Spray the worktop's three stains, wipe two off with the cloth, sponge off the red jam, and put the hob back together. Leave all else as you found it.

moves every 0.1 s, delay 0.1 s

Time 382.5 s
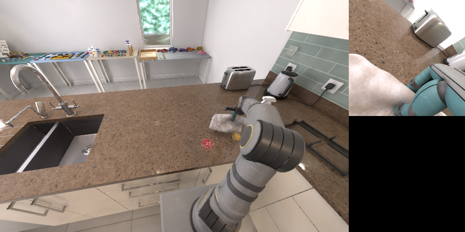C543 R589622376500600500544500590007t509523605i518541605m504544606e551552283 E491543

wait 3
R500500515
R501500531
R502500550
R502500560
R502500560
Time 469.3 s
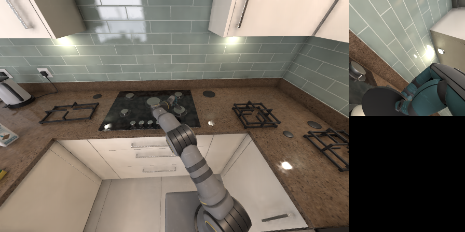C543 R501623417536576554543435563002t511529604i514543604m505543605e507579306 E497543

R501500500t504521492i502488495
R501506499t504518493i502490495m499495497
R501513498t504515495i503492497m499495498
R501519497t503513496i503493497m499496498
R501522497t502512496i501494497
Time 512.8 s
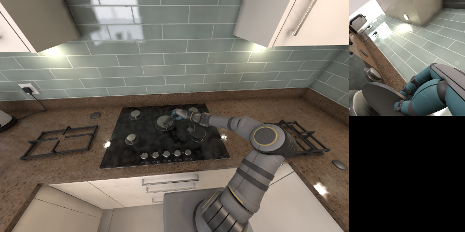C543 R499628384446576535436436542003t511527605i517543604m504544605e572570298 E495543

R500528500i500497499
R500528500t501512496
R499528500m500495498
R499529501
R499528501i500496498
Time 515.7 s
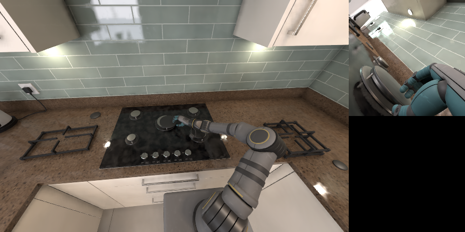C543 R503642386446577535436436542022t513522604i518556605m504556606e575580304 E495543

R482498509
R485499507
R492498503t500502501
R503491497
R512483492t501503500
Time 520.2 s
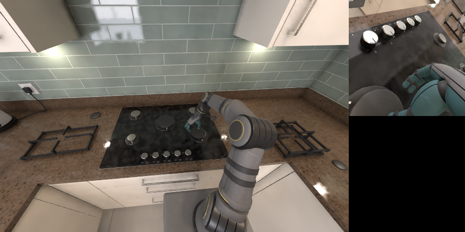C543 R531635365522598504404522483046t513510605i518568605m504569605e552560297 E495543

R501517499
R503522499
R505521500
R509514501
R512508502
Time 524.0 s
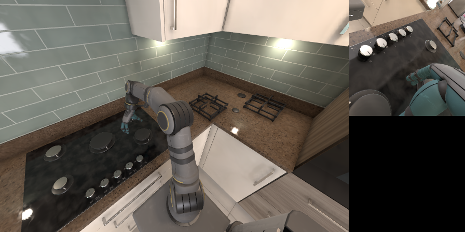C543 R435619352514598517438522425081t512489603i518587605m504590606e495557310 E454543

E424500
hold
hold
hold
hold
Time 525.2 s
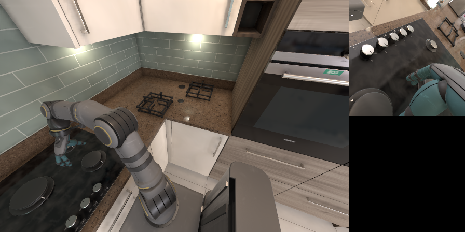C543 R390619315506597522474522406081t512489603i518587605m504590606e463557301 E431543

B501446500
B501441500
B501441500
B501447500
B500458500
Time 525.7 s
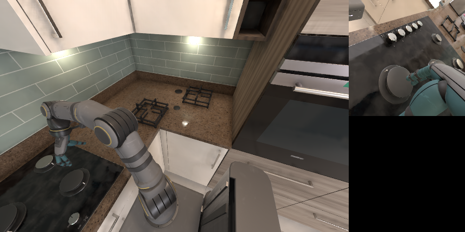C543 R390619314506598521474522406081t512489603i518587605m504590606e461557297 E431543

B500472500
B500487500
hold
hold
hold
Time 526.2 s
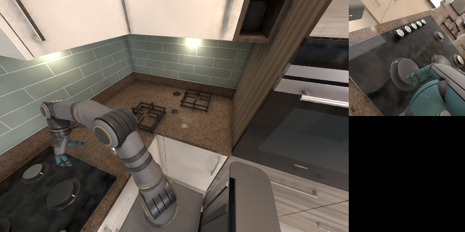C543 R390619315506598521474522406081t512489603i518587605m504590606e463557300 E431543

hold
hold
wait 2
Ri499502499m500494500
Ri497502499m500474496
Ri496502499m500454479
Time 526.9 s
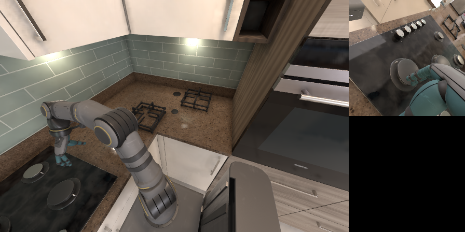C543 R390619315506598521474522406081t512489603i517587605m504586606e462557300 E431543

Ri496502499m501457465
Rm503475463
Rm502492477
hold
Rm500499497
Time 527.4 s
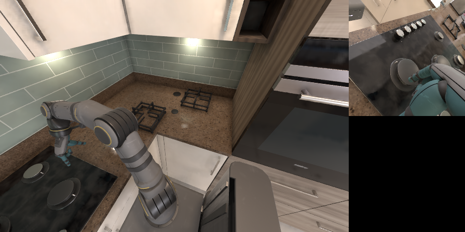C543 R390619315506598521474522406061t512489603i513589604m505537564e462557300 E431543

R500498502500501500500t500503501i500497501
R501488511499506500500t500508501i500492501
R502476522499512500500t500509499i500491499
R504466534498518501500t500512502i500489502m500500499
R506461542498522501500t500501500i500500499
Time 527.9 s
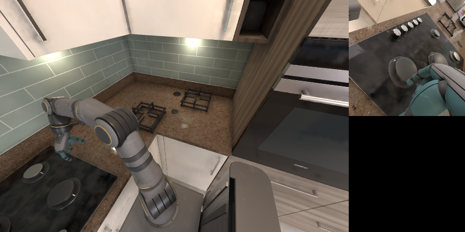C543 R391615318508598520467521408048t512498604i513579605m505536563e463557300 E431543

R508462546498525501500t501503499i500499499
R510465549498526501500t501514500i501486499m500500499
R512471550498526501500t500498499i500501498m500500501
R513475551498526502500t500502500i500498500m500500501
R515481551498526502500t500510500i500491500m500500498
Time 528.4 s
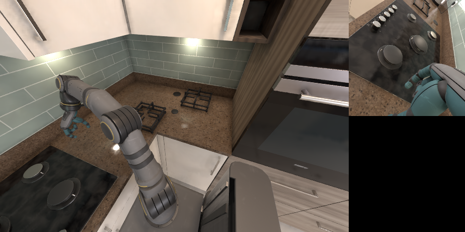C543 R394602335512598514439518423038t513505604i513573604m505536562e464558304 E431543

R517485551499526502500t500498499i500502500m500501500
R520489551499526501500t500504500i500496499m500500499
R522493551499526501500t501510500i501491498m500500497
R524496552499526502500t501514500i501486498m500500497
R526499552499526502500t501509500i501493499m500500497
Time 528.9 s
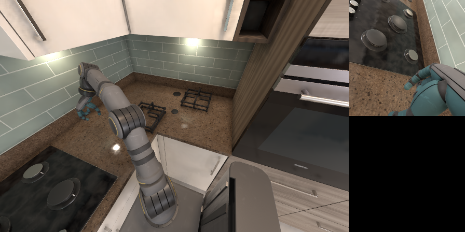C543 R402597356513599507414515451020t514516605i514561603m505537559e466562311 E431543

R529501552499526502500t499483498i499518500m500500503
R531503552500527502500t497481497m500500504
R534504551500527502500
R536505550500526502500
R539506550500526503500
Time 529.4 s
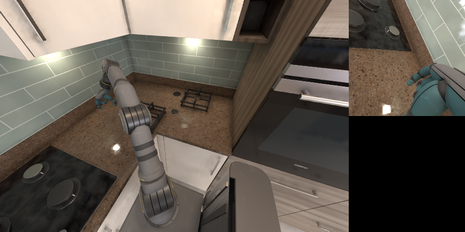C543 R412597374512599502403512480044t511502602i513578603m505537562e469564315 E431543

R542507549500526503500
R545508548501526502500
R547509547501526502500t501499500
R549510546501526502500t502499500
R552511545501527502500
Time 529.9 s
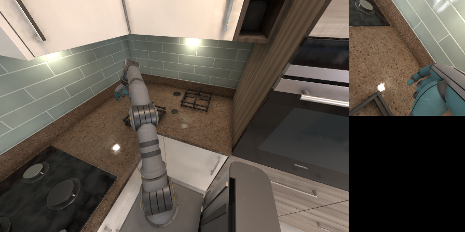C543 R428600392509600498401509514046t511500602i513579603m505537562e475566320 E431543

R555513543501527502500
R558515541501526502500
R560519538501526502500
R562522537501526502500
R563525534502526502500
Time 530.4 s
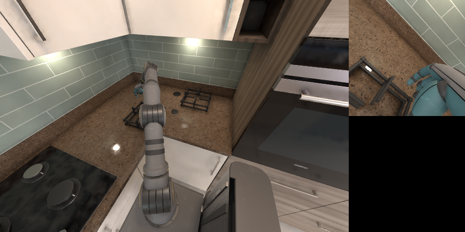C543 R449606409505600497412506547046t513499602i513579603m505537562e482569324 E431543

R564527531502525501500
R563531527502524501500
R563534524502523501500
R563537521502523501500
R562540519502522501500
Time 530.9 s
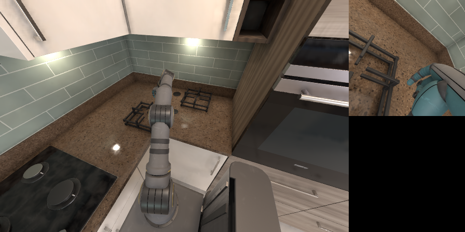C543 R473617420502600497431503573046t513499602i513579603m505537562e489572326 E431543

R561542516502521501500
R559543514502520501500
R552540511501518500500
R543534508501515500500
R529524504
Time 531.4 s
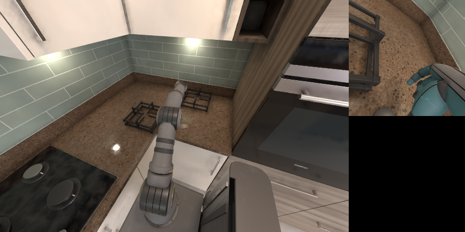C543 R496633426500600499453501588046t513499602i513579603m505537562e496576328 E431543

hold
hold
hold
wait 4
R498498500
hold
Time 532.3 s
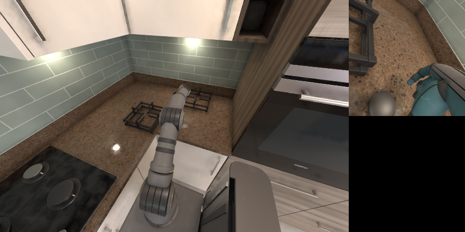C543 R501638427500600500458500591046t513499602i513579603m505537562e498578329 E431543

hold
hold
hold
R498512499
R498524498
R498533498
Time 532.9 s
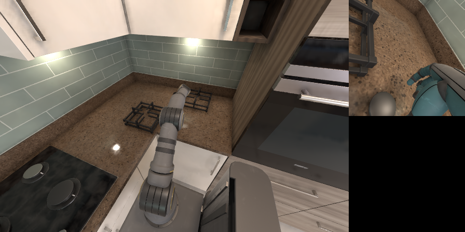C543 R501639427500600500458500591046t513499602i513579603m505537562e498578329 E431543

R498535498
R499530499
R499523499
R499514499
R499508499
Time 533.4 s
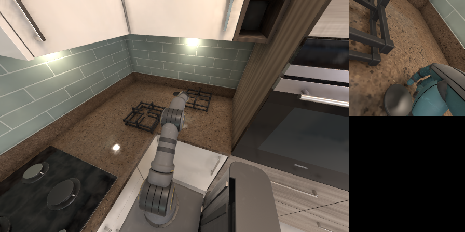C543 R501650426500600500458500591046t513499602i513579603m505537562e499580330 E431543

hold
Rt498500500
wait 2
R500506500t500504496i500495494
R500509500t500505494
R500511500t500506494i500495494
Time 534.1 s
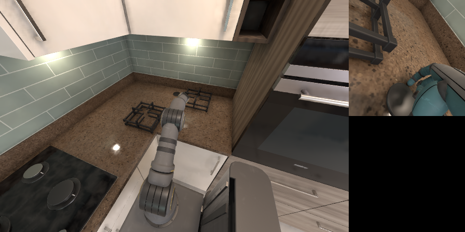C543 R501651426500600500458500591044t512500600i513576600m505537562e499581331 E431543

R499512501t500506494i500496494
Rt500506495i500495495
Rt500506496i500495496
Rt501503499i500499500
Rt501505501i501496501m500500499
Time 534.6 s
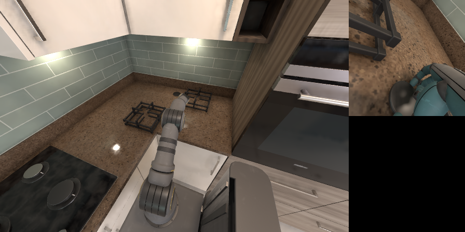C543 R501653427500600500458500591033t512508591i513571592m505537562e499582332 E431543

Ri501495501m500500498
Rm500500497
R498501500t500505500
R498497500m500500498
R498491500
R499485500
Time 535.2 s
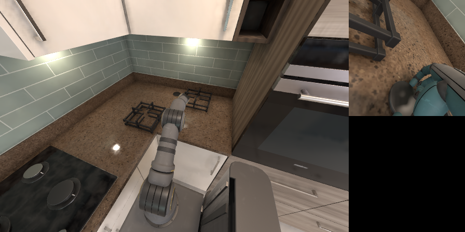C543 R501653426500600500458500591033t513508592i513570593m505537559e499582331 E431543

R499475500
R500467500t500505500i500495499m500500499
R499462500
R499462500t500506499i500493498m500500498
R499471500t500507499i501493498
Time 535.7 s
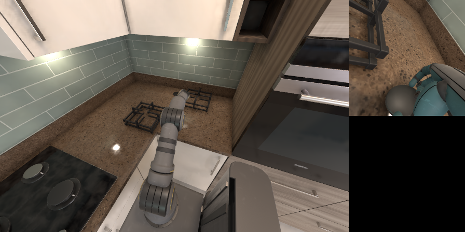C543 R501645426500600500458500591032t513509592i513570593m505537558e499579329 E431543

hold
R499492500t500509498i501491498m500500498
hold
Rt501510499i502490498
Rt501511498i502489497m500501498
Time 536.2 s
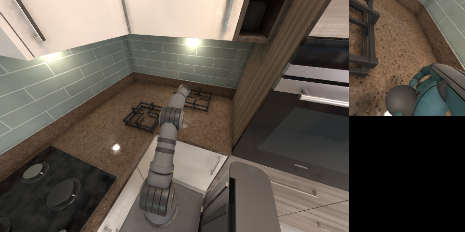C543 R501637426500600500458500591032t513509592i513570593m505537555e498577328 E431543

R499498500
R499489500
R499479500
R499471500
R499470499
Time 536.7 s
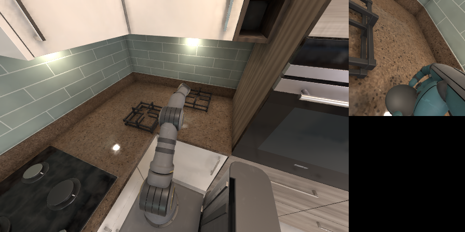C543 R501635426500600500458500591033t513509592i513570593m505538553e498576328 E431543

R499478499
hold
hold
hold
hold
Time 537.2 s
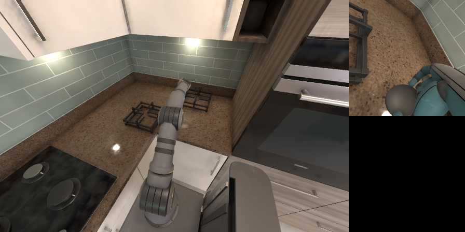C543 R501628426500600500458500591033t513509592i513570593m505538553e497575327 E431543

R500499500 E502500
E515500
E540500
R499499500 E573500
E606500
E633500
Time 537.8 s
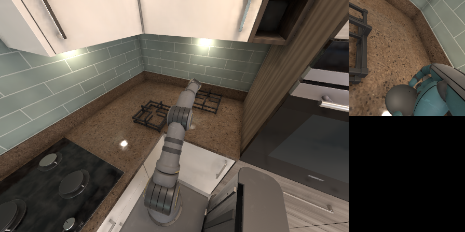C543 R526627425500600500470500595033t513509592i513570593m505538553e510575327 E438543

E651500
E659500
E655500
E641500
E616500
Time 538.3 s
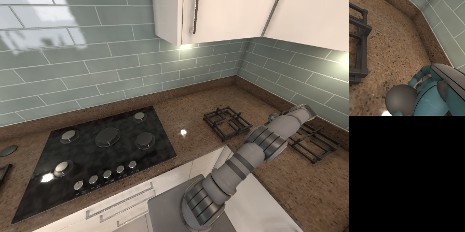C543 R654627355500600500543500590033t513509592i513570593m505538553e576575294 E481543

E584500
hold
hold
hold
hold
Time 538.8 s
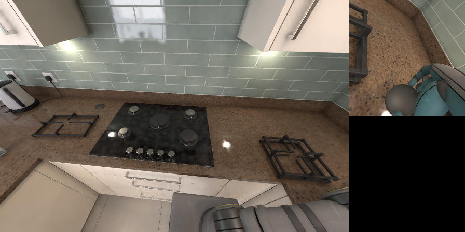C543 R694627279500600500577500564033t513509592i513570593m505538553e598575257 E506543

hold
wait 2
B500501500
B500505500
B500512500
B500521500
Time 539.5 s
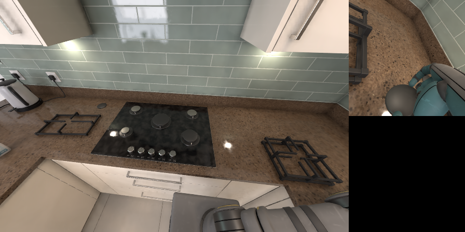C543 R694628277500600500578500563033t513509592i513570593m505538553e597575256 E506543

B500530500
B500537500
B500544501
B500550501
B500556500
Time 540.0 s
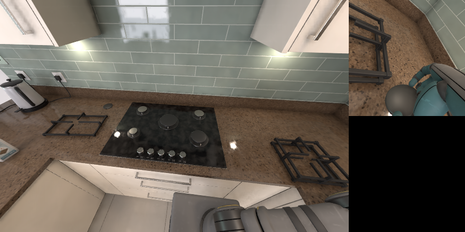C543 R694628277500600500578500563033t513509592i513570593m505538553e597575256 E506543

B500562500
B499566500
B499570501
B500572501
B500574501
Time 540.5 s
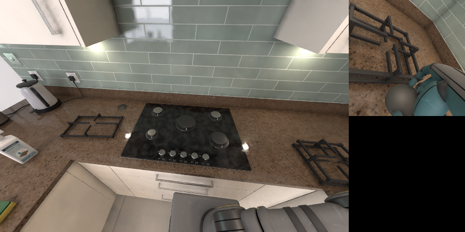C543 R694627277500600500578500563033t513509592i513570593m505538553e598575256 E506543

B500575500
B500576500
B500575500
B500572501
B500569501
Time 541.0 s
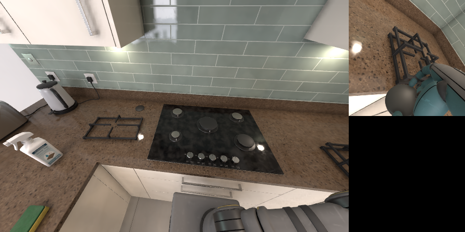C543 R694627277500600500578500563033t513509592i513570593m505538553e598575256 E506543

B500566501
B500562500
B500557500
B499551500
B499544500
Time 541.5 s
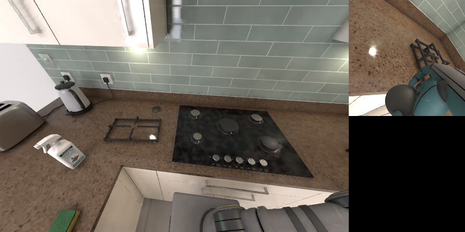C543 R694627277500600500578500563033t513509592i513570593m505538553e598575256 E506543

B500536500
B500529500
B500521501
B500513501
hold
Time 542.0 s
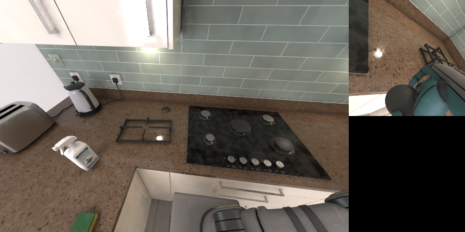C543 R695627277500600500578500563033t513509592i513570593m505538553e598575256 E506543

hold
hold
hold
hold
R485499509500499500500
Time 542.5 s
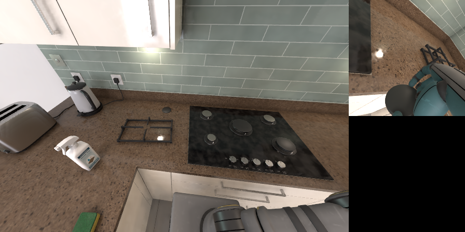C543 R694627277500600500578500563033t513509592i513570593m505538553e598575256 E506543

R470500518500498500500
R453500529500496500500
R442500536500495500500
R436501540500495500500
R433501540499495500500
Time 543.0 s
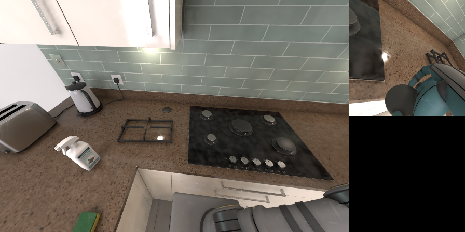C543 R684628284500600500576500565033t513509592i513570593m505538553e589565257 E506543

R432502541499494501500
R432502540499494501500
R432502540500494501500
R432502541500494501500
R433501541500495501500
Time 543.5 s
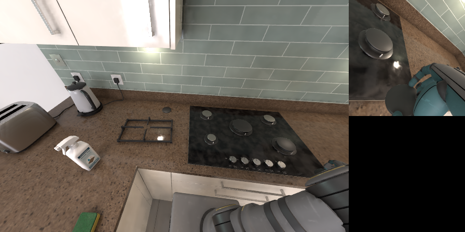C543 R658628299500600500571500570033t513509592i513570593m505538553e571553259 E506543

R433501541500495501500
R433501540500495500500
R433502540500494500500
R433502540500494500500
R434502540500494501500
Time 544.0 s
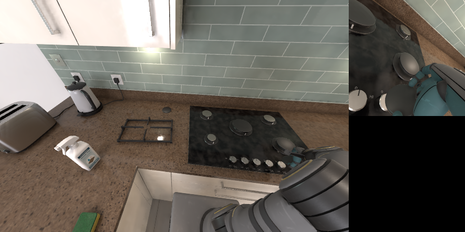C543 R633629314500600500566500575033t513509592i513570593m505538553e556548259 E506543

R434501540500494501500
R434501540500494501500
R434501541500494500500
R434501541500495500500
R434501541500495500500
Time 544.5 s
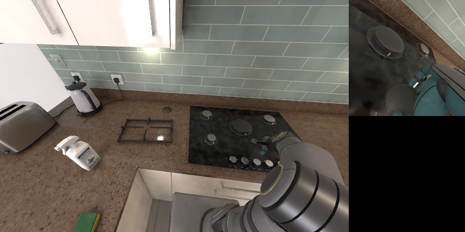C543 R607629329500600500560500580033t513509592i513570593m505538553e546547257 E506543

R433501541500495501500
R433501541500495501500
R434501541500495501500
R434502541500495501500
R435502540501495500500
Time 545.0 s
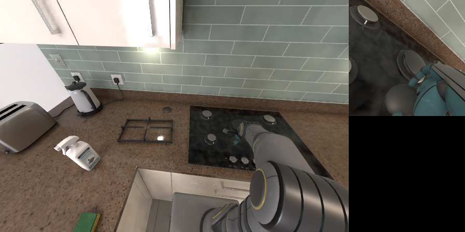C543 R582630344500600499554501584033t513509592i513570593m505538553e542547258 E506543

R441501536501495500500
R450500531501496500500t499511498i501488497m500500499
R467500521
R482500512
hold
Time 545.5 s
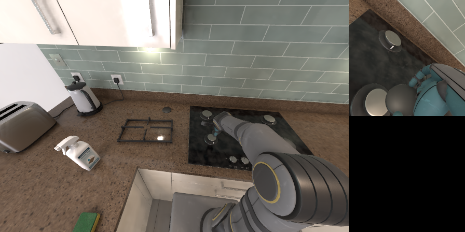C543 R560630358501600499549500587033t512509592i513570593m505538553e548548264 E506543

hold
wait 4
R501500500
R502501499
hold
hold
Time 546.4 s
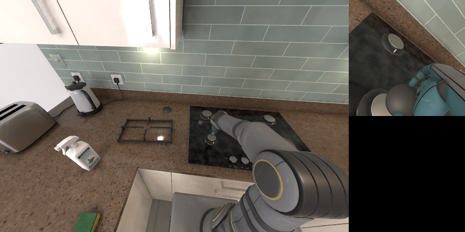C543 R559631358500600500549500587033t512509592i513570593m505538552e548548264 E506543

hold
hold
R501512501
R501525501e518504513
R501536501
R501538501
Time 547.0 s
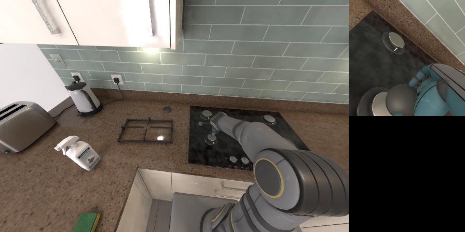C543 R559634358501600500549500587033t512509592i513570593m505538552e550548266 E506543

R500533501
R500526500
R500517500
hold
Rt501511498
